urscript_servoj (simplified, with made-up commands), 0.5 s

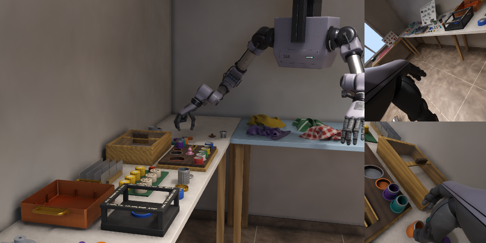R joints -27 42 110 2 -63 71, 350 -514 112, 0 -1 -100, 71 -71 1, 54, tips 15 12 124, 24 81 125, 5 81 125, -11 40 66, -27 38 59. L joints 25 25 92 25 -80 1, 592 424 246, 0 0 -100, -100 0 0, 96, tips 15 12 123, 26 -105 124, 5 -106 125, -16 -106 122, -40 -102 103. Torso joints 612. Base. Camera 2218 862 628, -78 -59 -20, -60 80 0
right: servoj([-0.4703, 0.7383, 1.9279, 0.0320, -1.0925, 1.2450])
right: rq_move(113)
right: set_thumb([0.015, 0.012, 0.124])
right: set_index([0.024, 0.081, 0.125])
right: set_middle([0.005, 0.081, 0.125])
right: set_ring([-0.011, 0.040, 0.066])
right: set_little([-0.027, 0.038, 0.059])
left: servoj([0.4378, 0.4396, 1.6065, 0.4378, -1.3956, 0.0160])
left: rq_move(0)
left: set_thumb([0.015, 0.012, 0.123])
left: set_index([0.026, -0.105, 0.124])
left: set_middle([0.005, -0.106, 0.125])
left: set_ring([-0.016, -0.106, 0.122])
left: set_little([-0.040, -0.102, 0.103])
set_torso([0.612])
set_base([0.000, 0.000, 0.0000])

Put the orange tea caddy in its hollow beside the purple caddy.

right: servoj([-0.4957, 0.7172, 1.8182, -0.0032, -0.9791, 1.2801])
right: set_thumb([0.015, 0.013, 0.124])
left: servoj([0.4369, 0.4382, 1.6076, 0.4352, -1.3951, 0.0161])
